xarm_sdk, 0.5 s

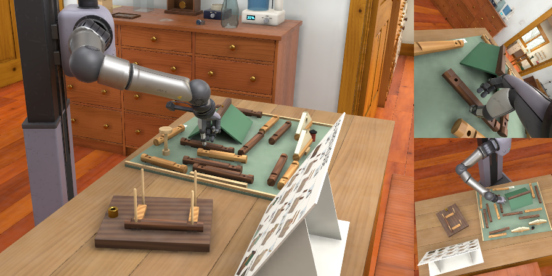R 415 -294 38, 0 0 -100, 47 88 0, 27, tips 12 20 105, 20 59 106, 6 59 105, -8 34 55. Base. Camera 311 -1739 643, 7 92 -38, 100 -6 2
arm.set_servo_cartesian([414.8, -294.4, 38.2, -179.9, 0.0, 151.6])
arm.set_gripper_position(283)
arm.move_thumb(12.4, 19.6, 104.9)
arm.move_index(20.1, 59.2, 105.6)
arm.move_middle(5.6, 58.9, 105.2)
arm.move_ring(-8.4, 33.6, 55.4)
base.move(0.0, 0.0, 0.0)

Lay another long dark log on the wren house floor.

arm.set_servo_cartesian([414.3, -294.5, 21.5, -180.0, 0.0, 151.1])
arm.set_gripper_position(285)
arm.move_thumb(12.3, 19.7, 104.9)
arm.move_index(20.1, 58.9, 105.7)
arm.move_middle(5.5, 58.8, 105.2)
arm.move_ring(-8.5, 33.6, 55.1)
base.move(0.0, 0.1, 0.0)
